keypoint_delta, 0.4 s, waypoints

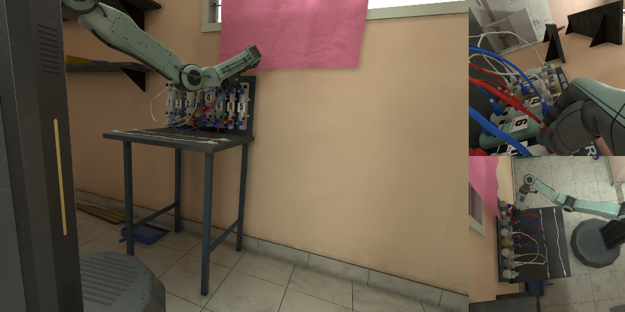R -40 -83 1381, 2 76 65, -84 -34 43, 0, tips 20 45 148, 21 72 150, 8 54 75, -14 51 68. Base. Camera 887, 1 20 98, 100 -5 0

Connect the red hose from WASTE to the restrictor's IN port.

R501501502504501498497498502t500499500i500501500m500500500r500500500 B500500500
